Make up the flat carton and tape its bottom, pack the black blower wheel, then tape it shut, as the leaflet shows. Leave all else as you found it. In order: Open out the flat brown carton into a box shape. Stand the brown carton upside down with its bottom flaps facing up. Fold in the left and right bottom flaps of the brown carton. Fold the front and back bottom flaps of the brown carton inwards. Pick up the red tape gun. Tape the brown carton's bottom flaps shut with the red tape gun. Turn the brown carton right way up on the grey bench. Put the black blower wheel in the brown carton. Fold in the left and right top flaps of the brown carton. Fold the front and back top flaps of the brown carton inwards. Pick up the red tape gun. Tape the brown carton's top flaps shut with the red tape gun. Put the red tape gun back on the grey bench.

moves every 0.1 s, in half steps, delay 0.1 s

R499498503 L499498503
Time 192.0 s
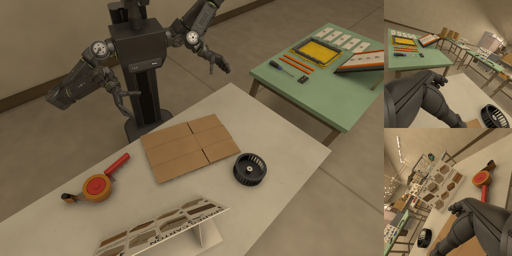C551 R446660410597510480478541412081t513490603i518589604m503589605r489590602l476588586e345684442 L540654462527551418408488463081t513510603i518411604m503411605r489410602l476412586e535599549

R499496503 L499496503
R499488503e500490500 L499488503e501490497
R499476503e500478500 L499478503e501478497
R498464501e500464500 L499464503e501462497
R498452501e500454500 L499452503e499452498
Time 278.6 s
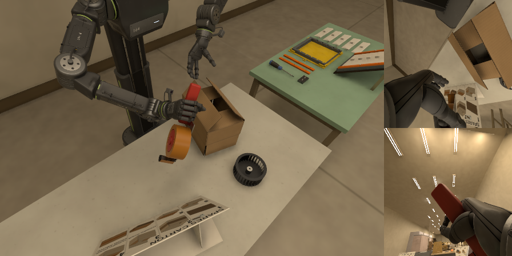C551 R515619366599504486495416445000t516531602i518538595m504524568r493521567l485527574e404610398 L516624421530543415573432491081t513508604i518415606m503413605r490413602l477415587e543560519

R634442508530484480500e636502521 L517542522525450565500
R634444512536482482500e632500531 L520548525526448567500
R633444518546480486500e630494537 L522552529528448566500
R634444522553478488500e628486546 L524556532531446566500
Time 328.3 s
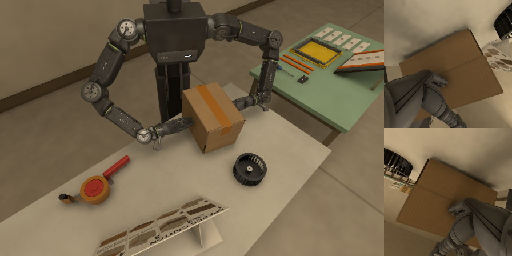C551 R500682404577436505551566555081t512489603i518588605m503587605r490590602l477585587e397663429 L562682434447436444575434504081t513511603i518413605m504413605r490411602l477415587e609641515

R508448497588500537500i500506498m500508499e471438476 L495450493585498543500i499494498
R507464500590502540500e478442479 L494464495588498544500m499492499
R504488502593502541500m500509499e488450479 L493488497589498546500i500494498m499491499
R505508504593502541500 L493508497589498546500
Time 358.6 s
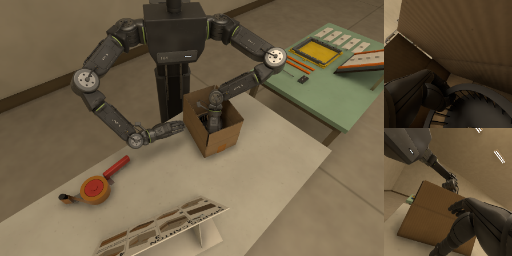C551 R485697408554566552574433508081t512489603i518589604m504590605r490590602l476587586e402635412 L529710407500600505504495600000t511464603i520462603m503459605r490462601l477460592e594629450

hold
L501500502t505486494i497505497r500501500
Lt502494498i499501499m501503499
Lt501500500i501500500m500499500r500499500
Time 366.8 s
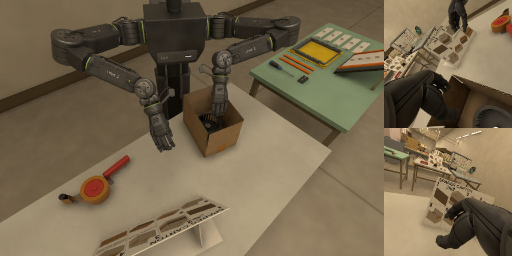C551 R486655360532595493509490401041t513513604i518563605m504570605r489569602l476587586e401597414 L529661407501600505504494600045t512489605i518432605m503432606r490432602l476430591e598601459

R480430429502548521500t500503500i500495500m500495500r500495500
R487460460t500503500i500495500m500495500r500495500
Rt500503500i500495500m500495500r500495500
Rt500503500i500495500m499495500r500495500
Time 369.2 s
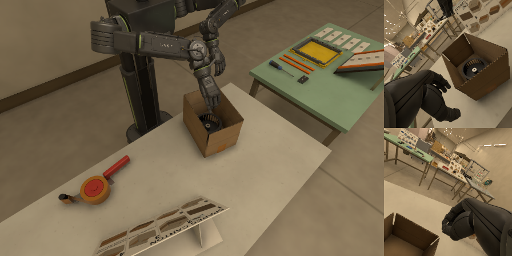C551 R527643397520598499537491408000t513537602i517544604m503545604r489548602l477575592e435589413 L532661473497600505447495585045t512489605i518432605m503432606r490432602l476430591e560601555

Rl500483500
Rt502506498l500486500
Rt500493503i500503501m500503501l500499500
Rl500496500
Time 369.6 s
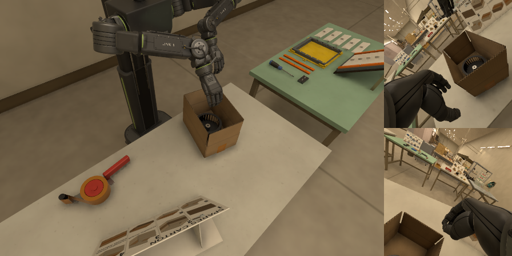C551 R529643399519598499540491409000t512538602i517545604m503544604r489548602l477554592e436589414 L531661476497600505445495583045t512489605i518432605m503432606r490432602l476430591e557601559

Rm500503501
hold
hold
hold
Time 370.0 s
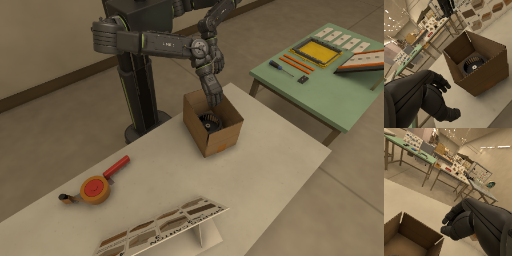C551 R529643399520598499540491409003t512532604i517548605m503547605r489548602l477550592e435589414 L531661476497600505445495583045t512489605i518432605m503432606r490432602l476430591e557601559

hold
Lt500502500i500497500m500499500
Lt500513500i500485498m500491499r500496500l500499500
Lt500527496i500473494m500477496r499484499l500491498
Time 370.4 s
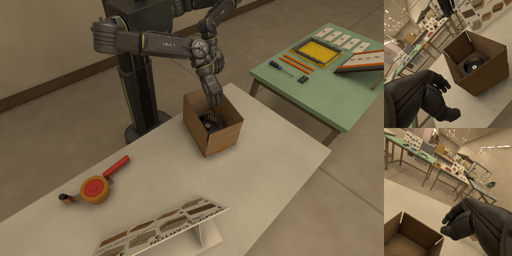C551 R529643399519598499540491409004t512531604i517548605m503548605r489548602l477550592e436589414 L531661476497600505445494583045t512489605i518431605m503432606r490432602l476430591e557601559

Lt499534489i500466487m500469491r500472494l499478491
Lt501530485m500471489r500464487l498473485
Lt500518488i500483489m500478488l499477485
Lt501507493r500485492l499485486
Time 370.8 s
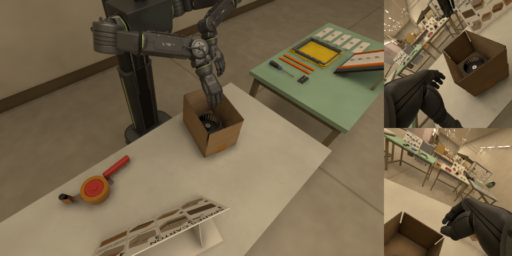C551 R529643399520598499540491409004t512531604i517548605m503548605r489548602l477550592e436589414 L531661476497600505445495583081t512518600i518401597m503406600r489411599l476415587e557601559

Lt500503496i500496497r500494496l499491491
Lt500501499i500499500m500499500r500499500l500497497
R509514492 L493486490492516503500t500495505i500506505m500506506r500507505l502506507
R528538474 L488468472483540507500t500489509i500512509m500511509r500512509l502509509
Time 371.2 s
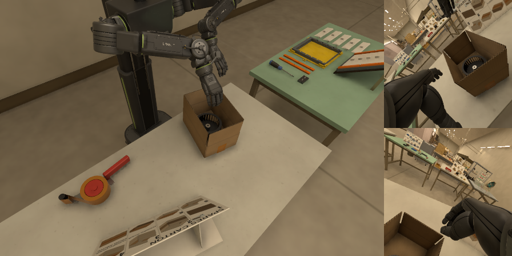C551 R529643399520598499540491409004t512531604i517548605m503548605r489548602l477550592e436589414 L531661476497600505445495583081t513531589i518390590m503390591r490390589l474395570e557601559

R547562458 L481470455467558508500t500489508i500513509m500512509r500513509l502510510
R557576449 L479488444453564506500t500492505i500512508m500512508r500512508l501511509
R562584446 L467518445444548499500t500495503i500511507m500512507r500512505l500510508
R564586444e574570520 L446546452442524496500t500497502i500510506m500512504r500513503l500509506
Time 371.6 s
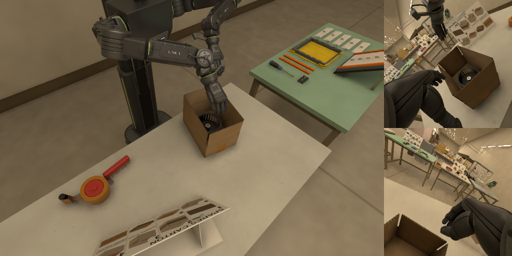C551 R535650394519598500540492409004t512531604i517548605m503548605r489548602l477550592e442595414 L529658470493599492467505594081t512520598i518403599m503402601r490404599l476406581e557604563

R559580448 L416558470449490496500t500495503i500513504m500513502r500512501l500510505
R549570452 L393556488460458498500t500494503i500512502m500511500r500511501
R536552464 L401534500472450502500t500492503i500510500m500512500r500512500
L432514503481462504500t500489503i500511500m500512500r500513500l500502501
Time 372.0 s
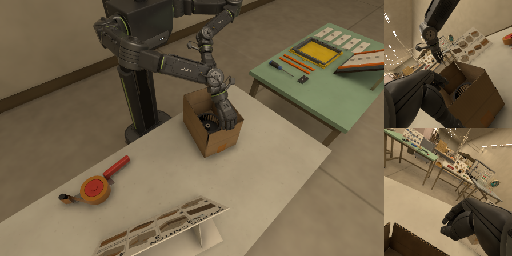C551 R545664385519598500540492409004t512531604i517548605m503548605r489548602l477550592e453606417 L519666463496594467471531591081t512514601i518418606m503418605r490419602l476419589e559620559

L465502502489480502500t500489502i500511500m500512500r500512500l500506502
Lt500490501i500512500m500512500r500512500l500512502
Lt500488500i500512500m500512500r500512500l500516502
Lt500488500i500512500m500512500r500512500l500514501
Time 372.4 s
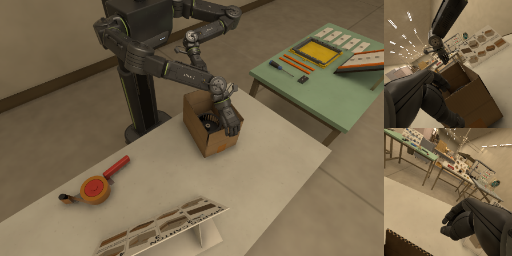C551 R548667383519598499540492409004t512531604i517548605m503548605r489548602l477550592e456610419 L511668463501591459456537582058t513502604i518431605m503432605r490434602l476426591e558629549

Lt500488500i500512500m500512500r500512500l500512500
Lt500488500i500513500m500512500r500510500l501511500
L498498501t500488500i500506500m500505500r500505500l501511500
Lt500488500i500506500m500505500r500503500l500506500
